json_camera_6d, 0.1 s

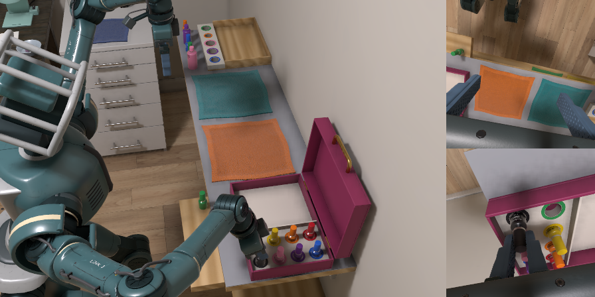R 98 259 1210, 38 60 70, -18 -69 70, 16. L -161 -248 1324, 1 71 70, -17 -69 70, 110. Base. Camera 1910, -1 -71 -70
{"right": {"position": [0.098, 0.259, 1.210], "rotation": [-0.907, 0.391, 0.160, -0.176, -0.695, 0.697], "gripper": 0.016}, "left": {"position": [-0.161, -0.248, 1.324], "rotation": [-0.985, 0.126, -0.119, -0.174, -0.692, 0.701], "gripper": 0.110}, "base": [0.000, 0.000, 0.000]}

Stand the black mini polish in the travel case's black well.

{"right": {"position": [0.098, 0.264, 1.215], "rotation": [-0.907, 0.390, 0.160, -0.176, -0.695, 0.697], "gripper": 0.010}, "left": {"position": [-0.161, -0.248, 1.324], "rotation": [-0.985, 0.126, -0.119, -0.174, -0.692, 0.701], "gripper": 0.110}, "base": [0.000, 0.000, 0.000]}
